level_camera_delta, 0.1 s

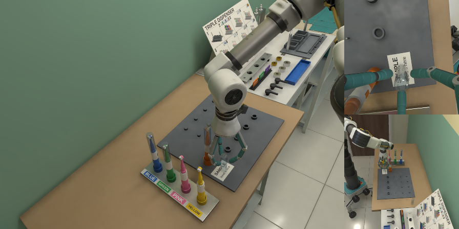R 94 686 514, -1 100 0, 18 1 -98, 33, tips 0 -23 199, 20 12 200, -20 12 199. Base. Camera 1610, -8 67 74, 99 11 0

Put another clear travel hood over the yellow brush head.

R500500501500500500495t500504500i496497500m504498500 B500500500
